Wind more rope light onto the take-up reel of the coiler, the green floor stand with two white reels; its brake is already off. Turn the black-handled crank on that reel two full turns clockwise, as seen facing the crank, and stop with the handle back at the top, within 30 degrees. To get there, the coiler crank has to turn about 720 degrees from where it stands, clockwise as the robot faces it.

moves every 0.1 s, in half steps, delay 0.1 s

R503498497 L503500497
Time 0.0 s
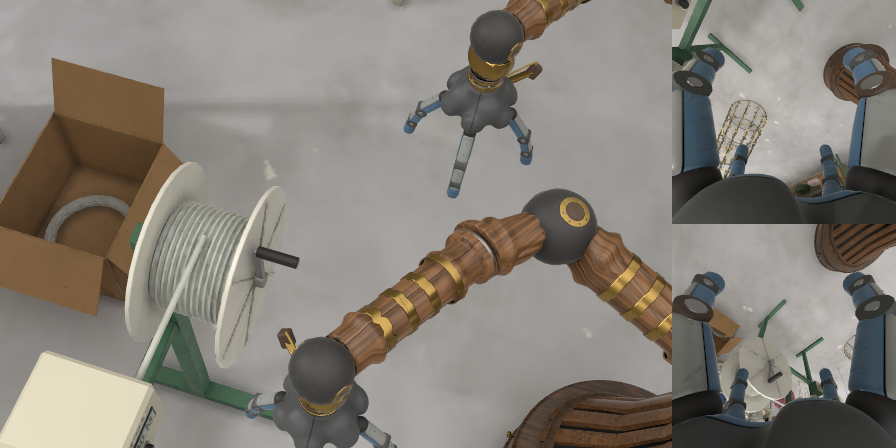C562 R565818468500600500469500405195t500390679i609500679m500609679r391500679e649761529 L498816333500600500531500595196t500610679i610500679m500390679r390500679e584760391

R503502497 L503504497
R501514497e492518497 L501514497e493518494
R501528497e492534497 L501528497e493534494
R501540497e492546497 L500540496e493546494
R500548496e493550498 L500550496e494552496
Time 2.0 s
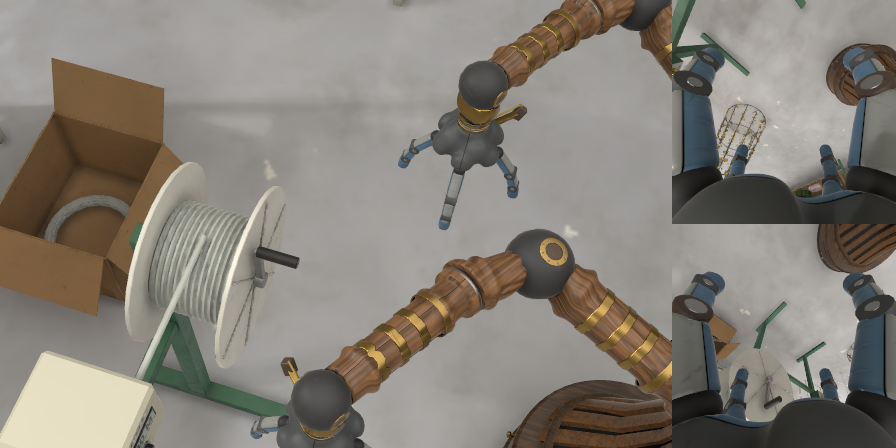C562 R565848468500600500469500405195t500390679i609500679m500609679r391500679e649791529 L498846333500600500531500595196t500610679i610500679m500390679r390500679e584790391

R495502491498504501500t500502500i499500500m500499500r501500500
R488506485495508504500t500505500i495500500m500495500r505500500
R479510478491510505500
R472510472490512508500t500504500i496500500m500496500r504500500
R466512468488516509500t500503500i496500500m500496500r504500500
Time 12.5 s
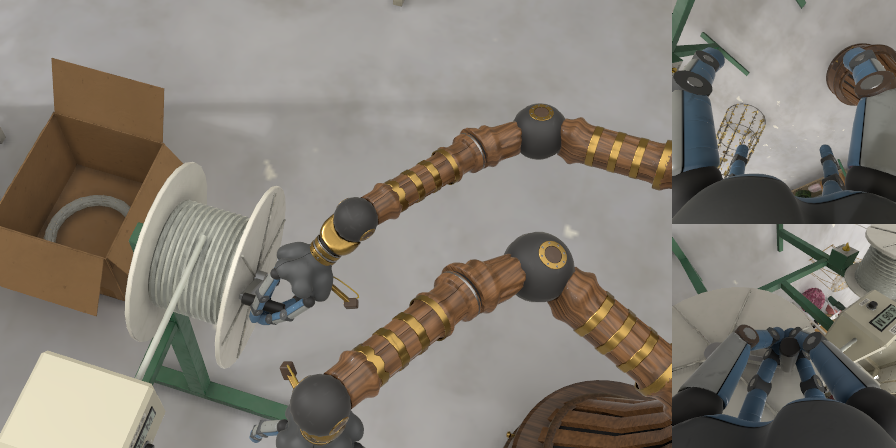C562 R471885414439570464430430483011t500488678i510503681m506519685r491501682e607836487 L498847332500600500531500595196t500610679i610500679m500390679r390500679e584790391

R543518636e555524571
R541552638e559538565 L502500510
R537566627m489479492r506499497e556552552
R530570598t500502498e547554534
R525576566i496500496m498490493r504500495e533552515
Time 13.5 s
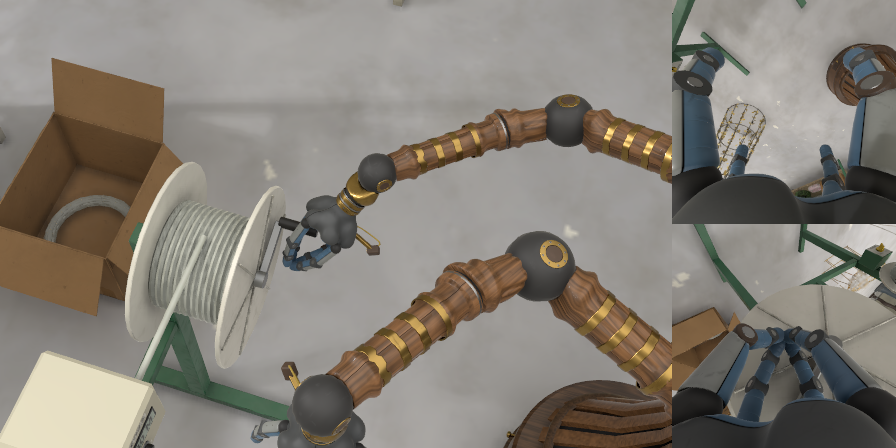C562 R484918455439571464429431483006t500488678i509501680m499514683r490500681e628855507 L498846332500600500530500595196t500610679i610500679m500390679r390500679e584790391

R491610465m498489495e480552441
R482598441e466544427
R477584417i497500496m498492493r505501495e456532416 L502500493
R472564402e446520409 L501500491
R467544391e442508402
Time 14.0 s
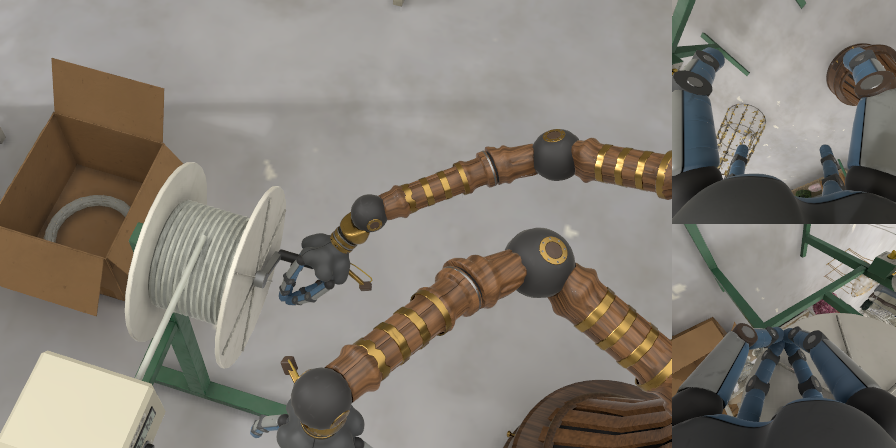C562 R481944443439570463430431485006t500487678i509500679m499513682r490500680e624867493 L498846334500600500531500595196t500610679i610500679m500390679r390500679e584790391

R467524391m499493495r505500496e442498404
R467498389i495500500m499491498r507501499e446486409
R464466383e442470413 L504496499
R464436383i495500499e439450418
R467406384t500503498e436432426
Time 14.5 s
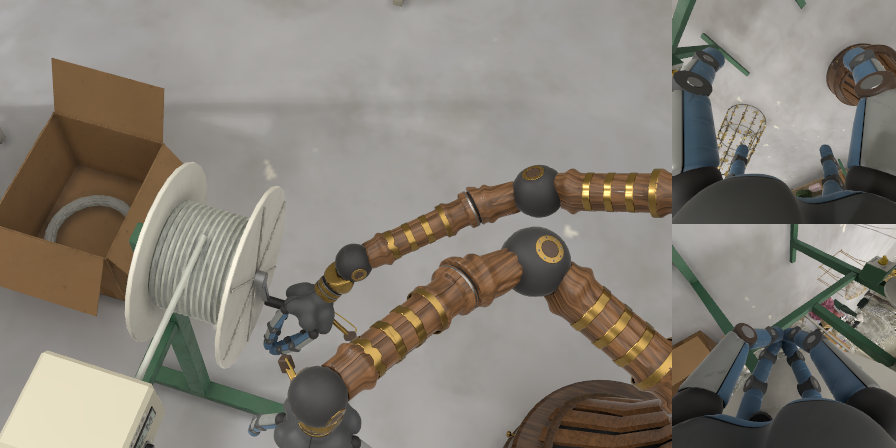C562 R472951417438567459430429490005t500486679i509500681m496510681r487495682e614870473 L497847334500600500531500595196t500610679i610500679m500390679r390500679e584790392

R474392397e439422435
R481398422e449428451 L505500496
R485400454i497500496m501495495r506503495e465438475 L500504504
R490396480m501495494r505503494e476444498 L497502510
R497386499i495500498m501493497r508503497e485446516 L500498511
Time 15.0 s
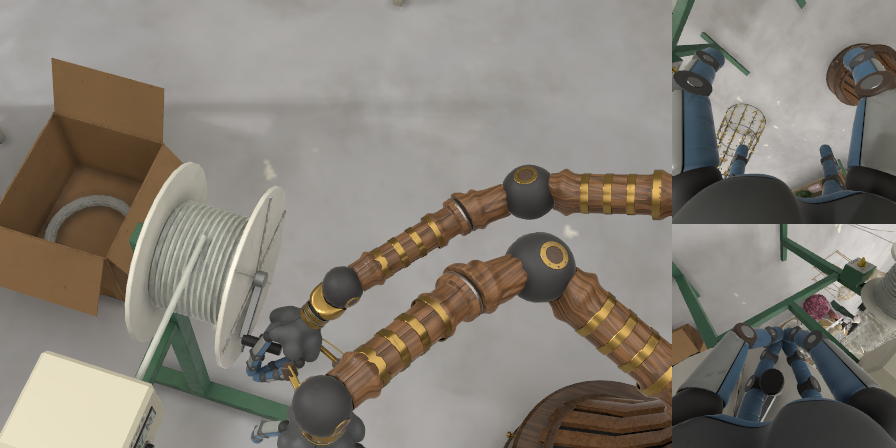C562 R466924395439570464429431485005t500486678i509500680m497510681r488497681e603855464 L498847332500600500531500595196t500610679i610500679m500390679r390500679e584790391

R506380515r508503498e492446531 L504496505
R514382527e501448542
R521392539e505456547 L509496495
R524410553e513466553
R524430564e517478551 L502498499
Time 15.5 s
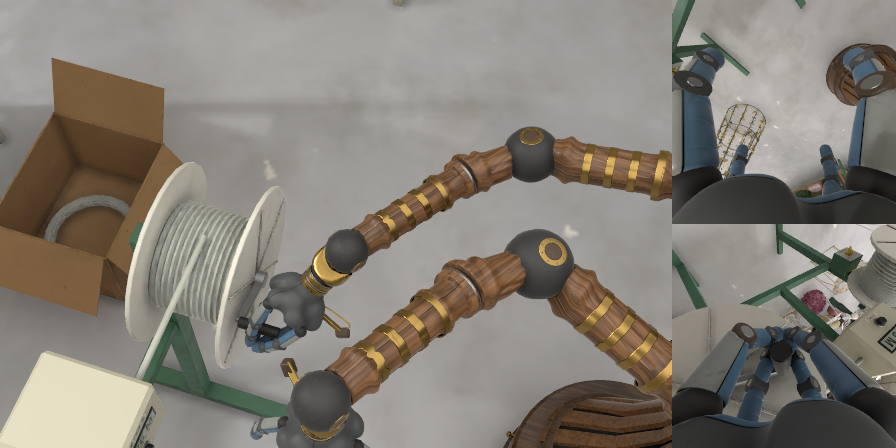C562 R468896403439571464429431484005t500486678i509500681m498511682r488497682e603841476 L498846333500600500531500595196t500610679i610500679m500390679r390500679e584790391

R525448572m499492496e522484552
R526466574e525492548 L503498501
R524480576e525500544 L503498503
R524494576e526508541 L502498506
R523508573e527514537 L501498508
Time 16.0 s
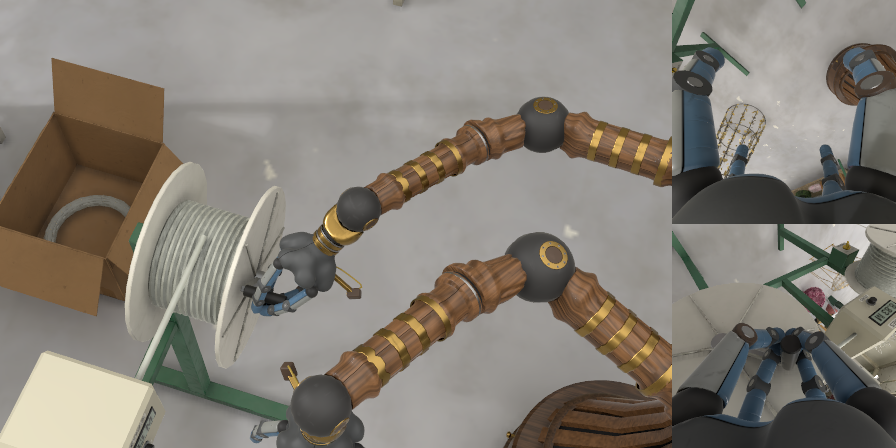C562 R473882417439570464430430483013t500488677i512505682m506521685r491500682e608835490 L498847332500600500531500595196t500610679i610500679m500390679r390500679e584790391

R519520568 L501498508
R516522558i492495496m490481492
R512512536
R506502511m496489495
R503496490i498500496m499493494r504501495 L505496492
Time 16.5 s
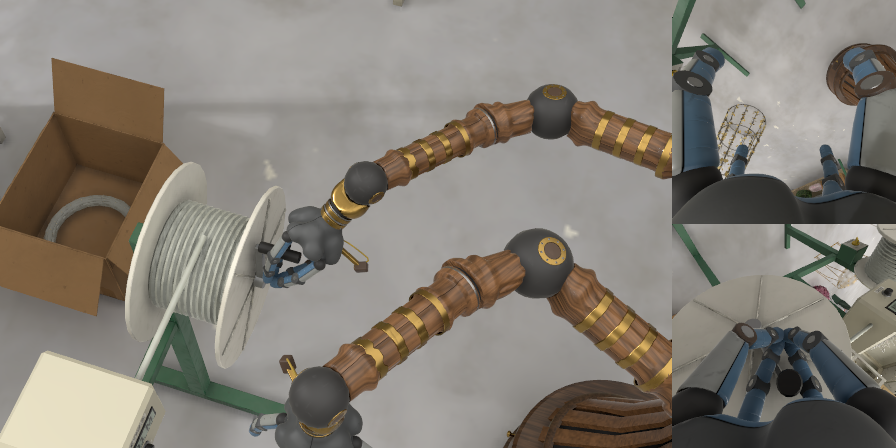C562 R476885431439571465429431484006t500487678i509500680m499513683r490499682e614837499 L497847334500600500531500595196t500610679i610500679m500390679r390500679e584791392

R503496486 L505498490
Rr504501495
R511498496t500494502i504500501m499500499r497500500
R529498493t500462510i541500511m499537509r460500510 L501498504
R552498491t500423508i577500509m499574507r424500508e523504528 L502498506
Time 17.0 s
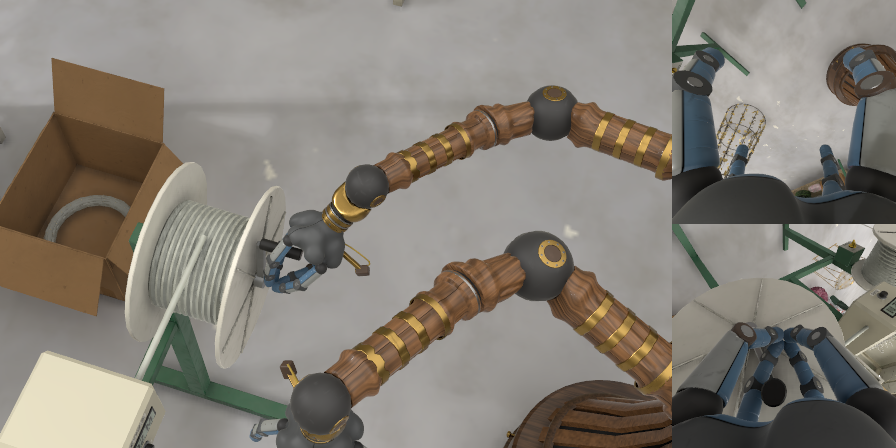C562 R477884428439571464429431484011t500484679i512501679m498514681r487499680e614837499 L498847332500600500531500595196t500610679i610500679m500390679r390500679e584791391

R570496487t500417500i588500500m500587499r412500500e530506536
R582490484t500441492i565500491m501565491r435500491e536506540
R591488485t500469491i535500489m501536489r465501489e542506544
R594480494t500488495m501514494r487501494e545504545
R592474506t500496498i505500497m501505497e550500547
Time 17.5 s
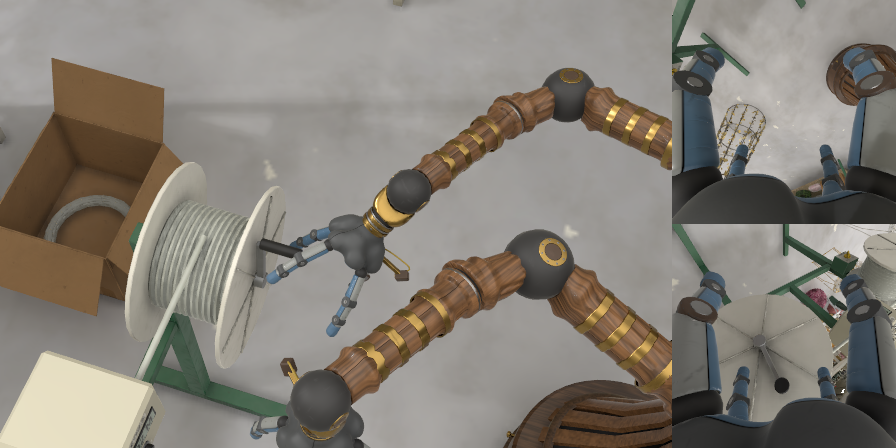C562 R498882425438570464430430484195t500388679i609501681m498609681r391500681e624838510 L498847333500600500531500595196t500610679i610500679m500390679r390500679e584791391

R586464519m501501499r499500499e552494547
R579458534t500502500i500499500e554484548
R569450547t500503500r501500499e553480544
R557446555i499500500e552472542 L503498497
R545446556i499500500m500499500
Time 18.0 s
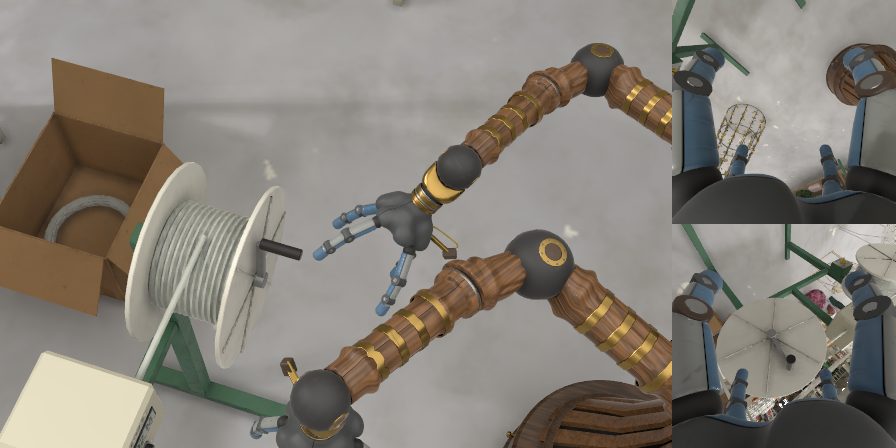C562 R519872434438570464430430485195t500389678i611500679m499611679r390500679e640835524 L498846333500600500531500595196t500610679i610500679m500390679r390500679e584791391

R533452554t500501500
R521460545i499500500m501499500
R515470533 L501500497
R510480520r501500500
R505490507
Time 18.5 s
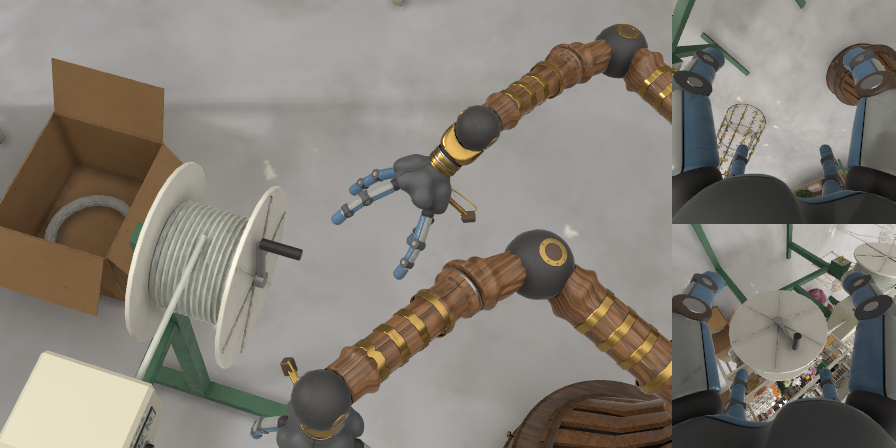C562 R526861447439570464430431484195t500390678i609500679m500609679r390500679e652830532 L498846333500600500531500595196t500610679i610500679m500390679r390500679e584791391

hold
hold
R501498497
hold
hold
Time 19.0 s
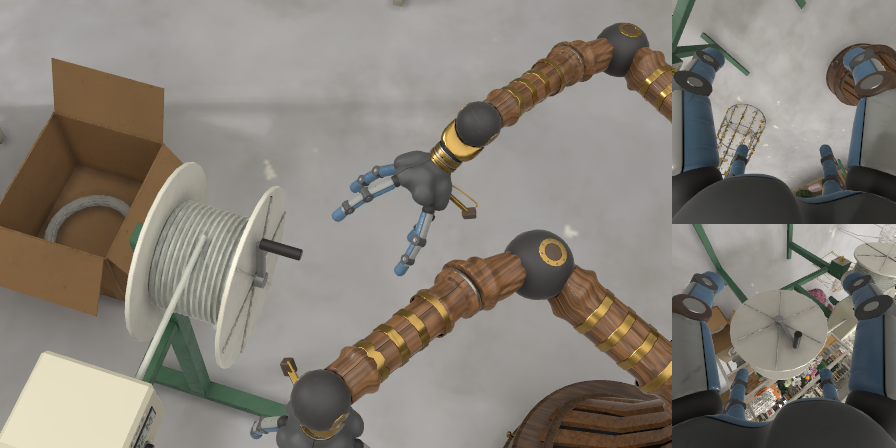C562 R526861447439571464429431484195t500390678i609500679m500609679r391500679e653829533 L498847333500600500531500595196t500610679i610500679m500390679r390500679e584791391

hold
hold
hold
hold
hold
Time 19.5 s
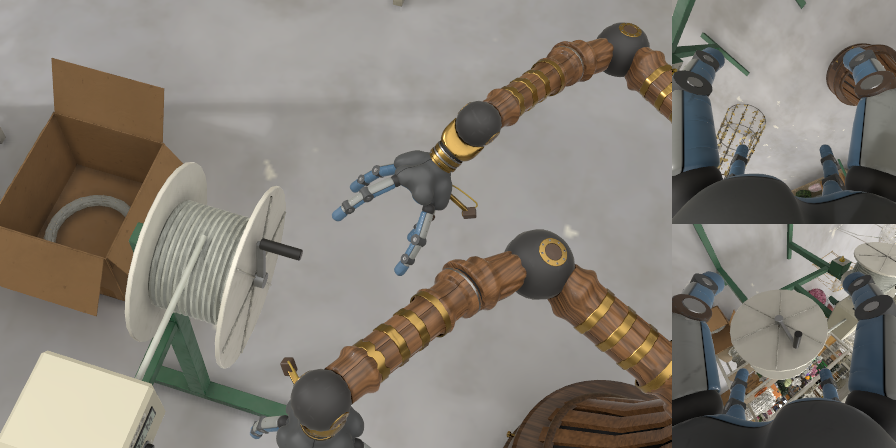C562 R526861447439571464429431484195t500390678i609500679m500609679r391500679e653829533 L498846333500600500531500595196t500610679i610500679m500390679r390500679e584791391

done
